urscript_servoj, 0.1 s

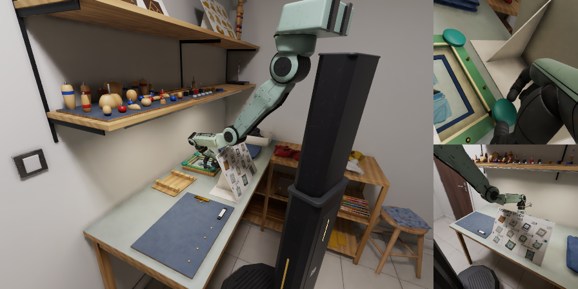R joints -6 31 46 -28 -102 130, 588 -54 62, 0 0 -100, -56 -83 0, 24, tips 22 26 129, 23 84 130, 8 54 76, -13 52 67. Torso joints 820. Base. Camera -362 717 741, 71 -60 -38, -63 -77 3
servoj([-0.1041, 0.5358, 0.8095, -0.4895, -1.7716, 2.2680])
rq_move(202)
set_thumb([0.022, 0.026, 0.129])
set_index([0.023, 0.084, 0.130])
set_middle([0.008, 0.054, 0.076])
set_ring([-0.013, 0.052, 0.067])
set_torso([0.820])
set_base([0.000, 0.000, 0.0000])

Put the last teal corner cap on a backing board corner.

servoj([-0.1031, 0.5415, 0.7865, -0.4895, -1.7551, 2.2747])
rq_move(236)
set_thumb([0.023, 0.037, 0.126])
set_index([0.025, 0.073, 0.127])
set_base([0.000, 0.000, -0.0003])
